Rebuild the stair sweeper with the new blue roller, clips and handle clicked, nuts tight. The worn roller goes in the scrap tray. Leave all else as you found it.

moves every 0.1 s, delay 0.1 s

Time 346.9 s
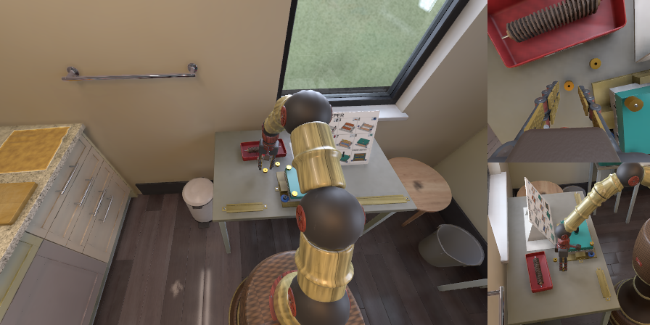C553 R530725412500600500600500493042e536579341

R500502499500487500500
R500499499
hold
hold
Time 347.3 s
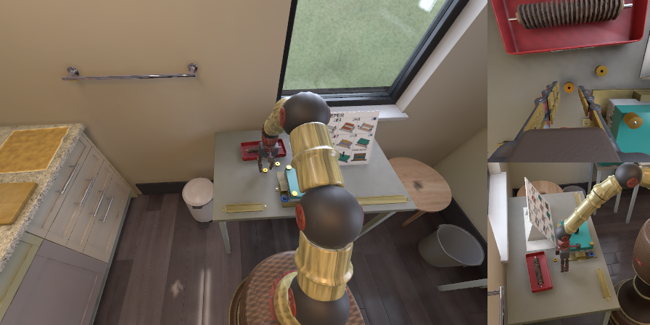C553 R530727412500600500600500508042e536579342

hold
hold
hold
R501499499
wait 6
R500505499
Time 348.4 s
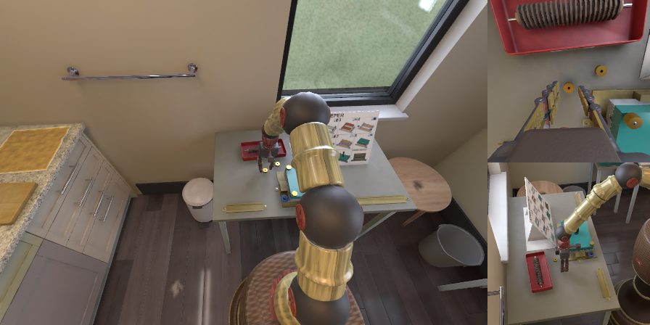C553 R530727412500600500600500508042e536579342

R500512499501500500474
R500514499
R500510499500500500500
R501504499
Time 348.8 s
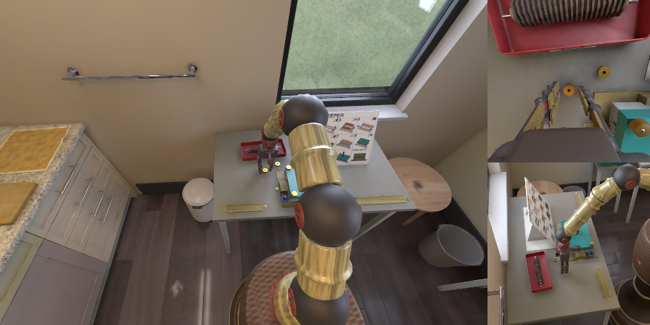C553 R530732413500600500600500508042e536583344

hold
hold
hold
hold
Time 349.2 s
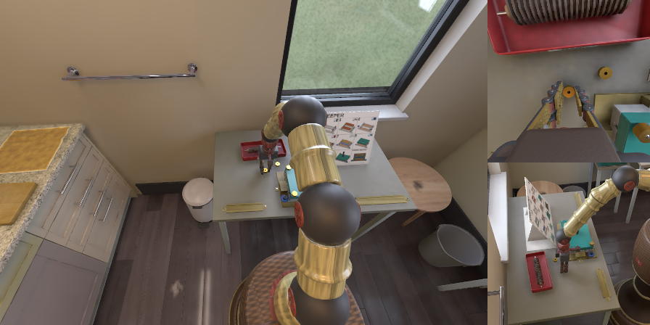C553 R531733412500600500600500508024e536583344

hold
R500489499500496500500
R501478499500491500490
R505464498500488500500
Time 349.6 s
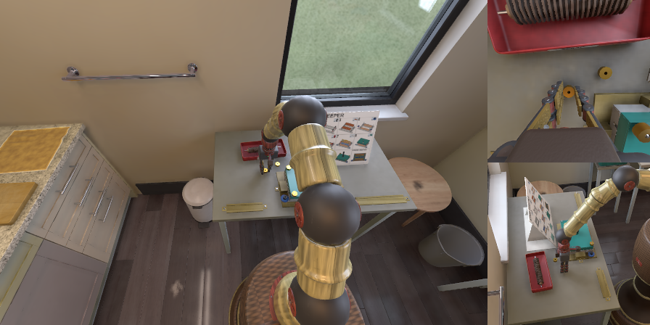C553 R531731412500600500599500512023e536580342

R510457496500487500500
R519454495500487500500
R529459493499487500500
R539469492499487500500
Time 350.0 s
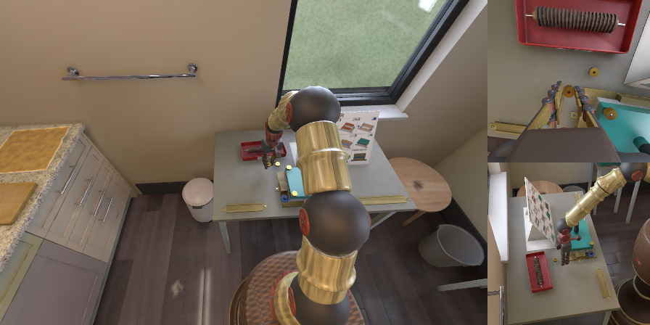C553 R537713411500600501595500531023e541569334

R546479491500487500500
R550488490500487500500
R551492490499487499500
R551493493500487499500
